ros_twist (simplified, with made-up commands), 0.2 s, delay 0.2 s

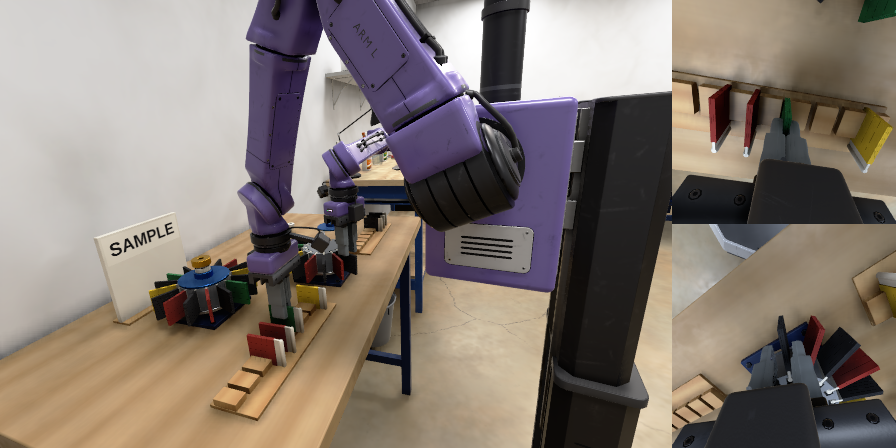R 369 -37 941, 0 0 -100, 26 97 0, 19. L 379 216 914, 0 0 -100, 13 -99 0, 5. Base. Camera 13 627 1231, 48 -83 -29, -88 -48 -7

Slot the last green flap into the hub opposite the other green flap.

right_twist: {linear: {x: 0.056, y: -0.211, z: 0.015}, angular: {x: 0.02, y: -0.01, z: -1.52}}
right_gripper: {position: 0.019}
left_twist: {linear: {x: -0.006, y: -0.161, z: 0.079}, angular: {x: 0.03, y: 0.01, z: -1.74}}
left_gripper: {position: 0.000}
cmd_vel: {linear: {x: 0.000, y: 0.000}, angular: {z: 0.00}}
